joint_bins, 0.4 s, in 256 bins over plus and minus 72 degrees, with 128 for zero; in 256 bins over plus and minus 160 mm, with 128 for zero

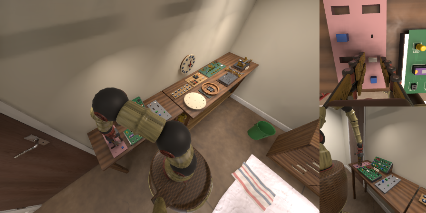R joints -26 19 45 92 -1 24 28, 485 225 46, 0 0 -100, -1 -100 0, 32. Torso joints 276. Base. Camera 34 148 958, 45 -38 -81, -64 -77 0

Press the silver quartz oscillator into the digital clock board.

128 129 129 127 128 127 128 62 128 128 128 128
